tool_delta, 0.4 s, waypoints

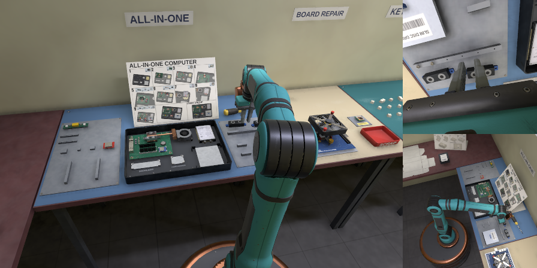R 226 709 933, -1 100 0, -98 -1 -21, 18. Camera 786, 2 65 76, 100 -3 0

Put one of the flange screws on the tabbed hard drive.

R508409512501500500500
